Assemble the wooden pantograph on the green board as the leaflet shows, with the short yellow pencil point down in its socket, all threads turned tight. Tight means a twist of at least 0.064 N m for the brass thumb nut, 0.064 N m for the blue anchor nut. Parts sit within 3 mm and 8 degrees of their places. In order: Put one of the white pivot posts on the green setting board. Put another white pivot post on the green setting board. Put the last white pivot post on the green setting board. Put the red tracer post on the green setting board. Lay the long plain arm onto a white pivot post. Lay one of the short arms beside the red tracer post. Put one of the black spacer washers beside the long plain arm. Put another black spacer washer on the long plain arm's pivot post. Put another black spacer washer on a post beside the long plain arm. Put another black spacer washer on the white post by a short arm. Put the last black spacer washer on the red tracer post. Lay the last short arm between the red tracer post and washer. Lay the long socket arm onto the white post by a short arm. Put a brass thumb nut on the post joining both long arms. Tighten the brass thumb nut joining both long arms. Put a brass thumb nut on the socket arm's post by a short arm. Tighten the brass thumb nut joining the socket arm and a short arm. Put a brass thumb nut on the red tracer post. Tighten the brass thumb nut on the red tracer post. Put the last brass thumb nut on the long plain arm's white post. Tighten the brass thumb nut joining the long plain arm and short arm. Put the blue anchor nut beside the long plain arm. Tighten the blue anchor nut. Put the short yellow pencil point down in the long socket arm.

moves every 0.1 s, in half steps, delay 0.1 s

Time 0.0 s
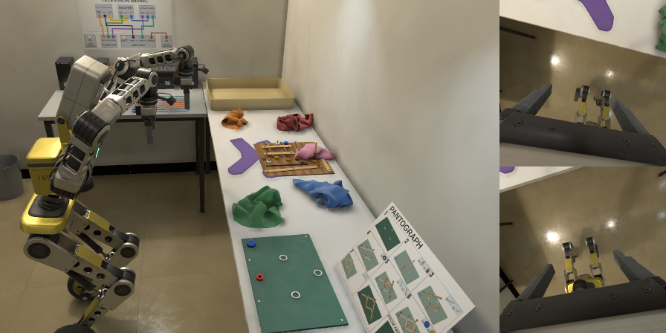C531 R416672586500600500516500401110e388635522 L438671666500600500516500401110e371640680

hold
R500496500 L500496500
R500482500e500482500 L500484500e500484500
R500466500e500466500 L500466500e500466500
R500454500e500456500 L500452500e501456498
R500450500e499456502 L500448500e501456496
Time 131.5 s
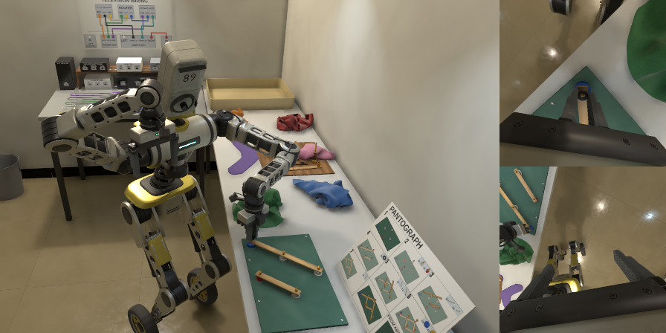C531 R441649491500600500429500430110e377627495 L512742531500600500571500570019e545689595

L500510500
L500508500
hold
hold
hold
L500500500500500500512
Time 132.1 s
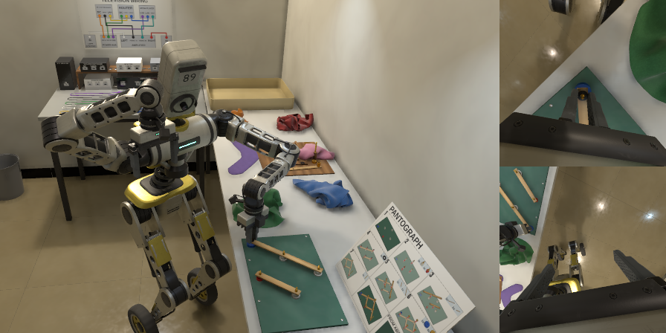C531 R441649491500600500429500430110e377627495 L512744530500600500571500570019e544690595

hold
hold
hold
L500486500
L500464500
L500436500
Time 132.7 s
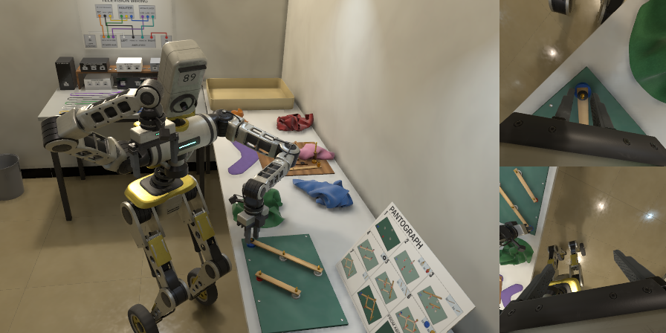C531 R441649491500600500429500430110e377627495 L512743531500600500571500570031e544690595

L502412501
L512404513502500501497
L528414534502496501500
L547440557500492500500e528466560
L564470574500492500500
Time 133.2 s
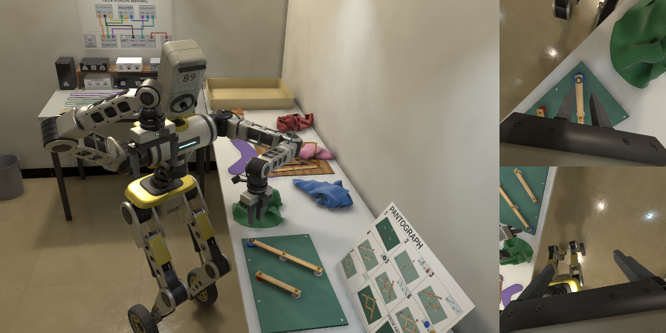C531 R441649491500600500429500430110e377627495 L516720535500600500570500572028e549678601

L571492583500490500500
L572500586502490501500
L572502586502490501500
L572502586502490501500
L572500586500490500500
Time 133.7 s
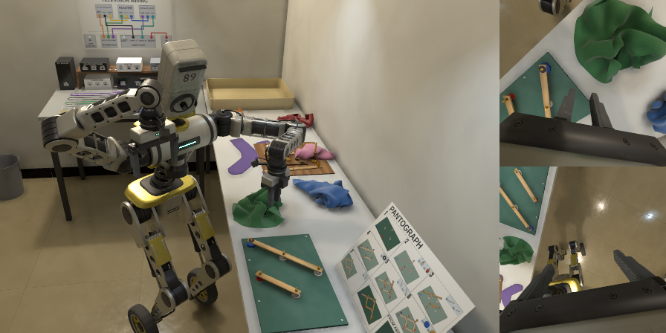C531 R441649491500600500429500430110e377627495 L535718558500600500563500578028e553678629

L572500586500490500500
L570500585500490500500
L570500585502488501500
L572500586502488501500
L572500586500490500500
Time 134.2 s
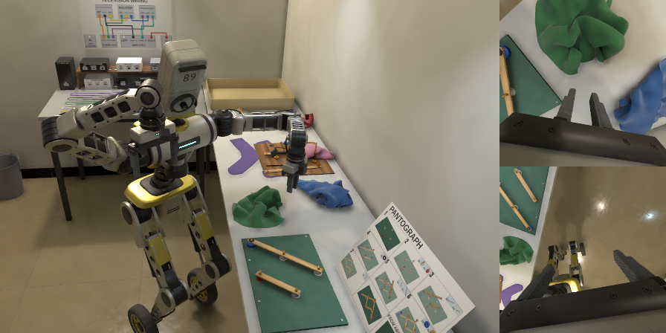C531 R441649491500600500429500430110e377627495 L554718581499600500555500584028e549677654

L564500574501492498500
L548500555501494498500
L528500532500496500500
L511500515
hold
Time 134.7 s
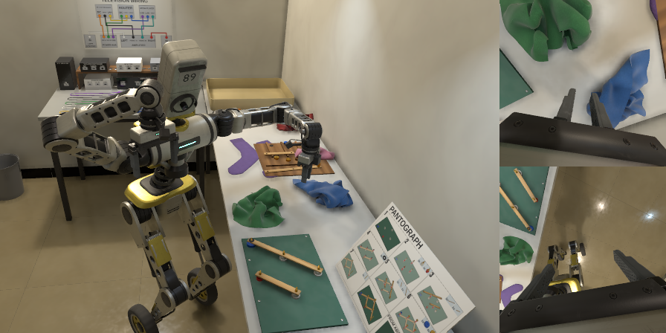C531 R441649491500600500429500430110e377627495 L566718596499600499550501587028e544676664

hold
B500500501
B500500509
B500500524
R502500501 B500500540
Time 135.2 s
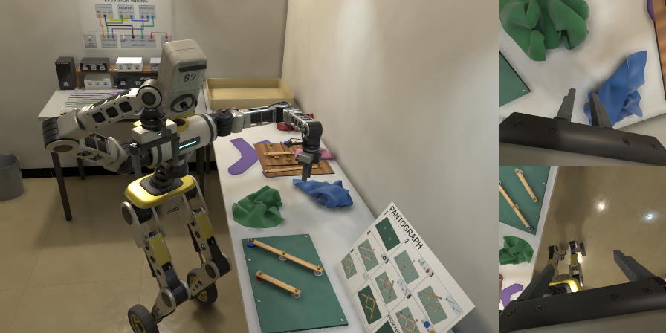C531 R443649491500600500430500428110e378627495 L566718598499600500548501588028e543676665

L501500503500498500500 B500500554
R502500501 L501500503 B500500564
R502500501 B500500569
B500500569
L499500502 B500500564
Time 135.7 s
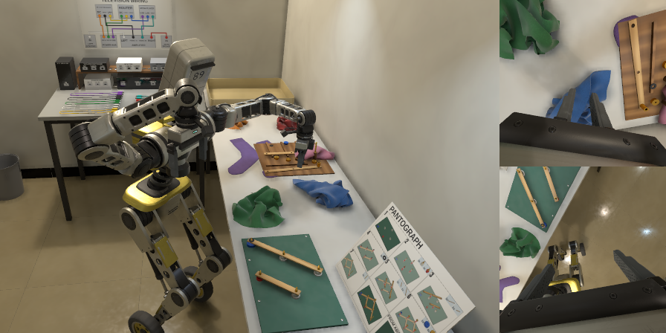C531 R466649496500600500448500415110e400627486 L563718628500600500527500596028e527676686

B500500556
L500500500 B500500543
R498500499 L501500498 B500500527
L501500496
R497500497
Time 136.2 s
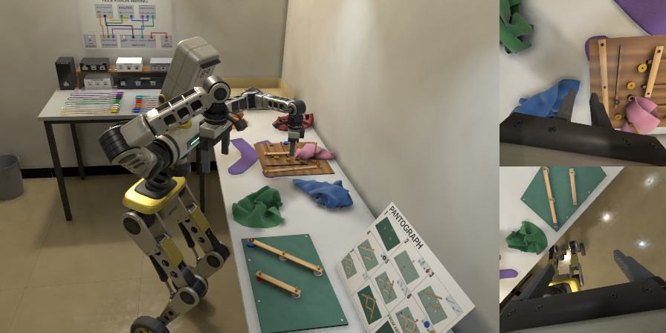C531 R482649504500600500462500407110e421627483 L556718649500600499511501599028e509676702

hold
R500500500 L500500500
hold
hold
hold
L496500522500498500500
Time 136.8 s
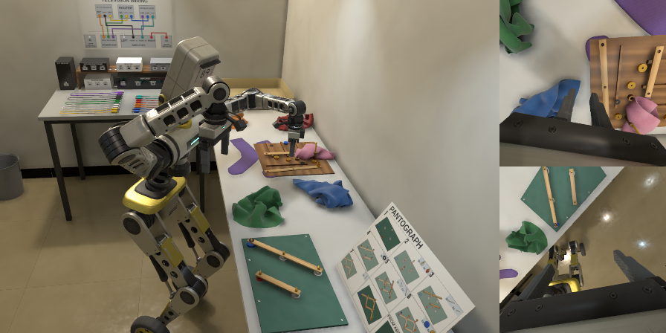C531 R481649503500600500462500408110e421627482 L556718649500600500512500599028e509676702

L491500546500496500500
L485500572500492500500
L481500589500490500500
L479500599500490500500
L480500602500490500500
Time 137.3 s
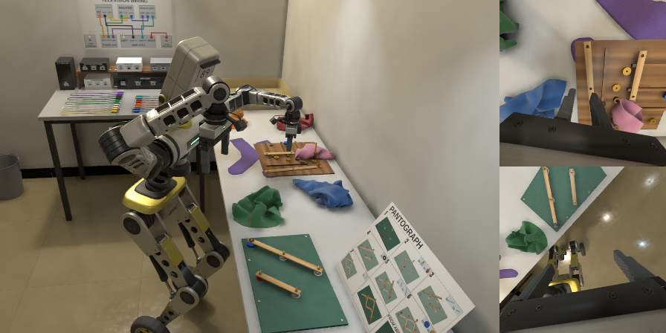C531 R481649503500600500462500408110e421627482 L553718665500600500506501600028e495673711

L480500602500490500500
L479500599500490500500
L479500599502490501500
L480500602502490501500e448492512
L480500602500490500500e451494509
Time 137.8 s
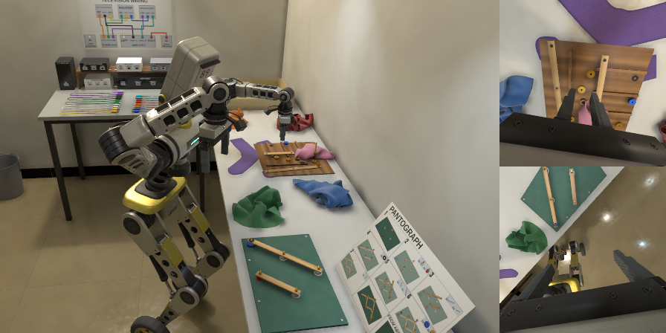C531 R481649503500600500462500408110e421627482 L547718692500600500496500600028e478669716

L478500601500490500500e457494507
L479500599502490501500e462492505
L480502597503490499500e469494503
L482520592503490499500e478498502
L484542582500492500500e487502501
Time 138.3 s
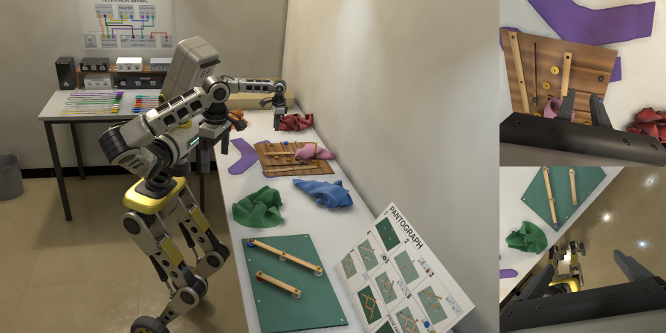C531 R481649503500600500462500408110e421627482 L541719719500600500487500599028e469667717

L491568552500496500500e496502500
L496584522e500504500
L499574504e506506500
L500552500
L500526500
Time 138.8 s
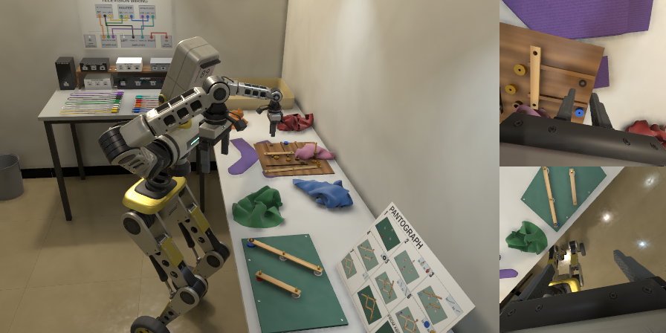C531 R481649503500600500462500408110e421627482 L539735728500600500485500599028e469668717

hold
hold
hold
hold
L503520499500498500500
L503542499
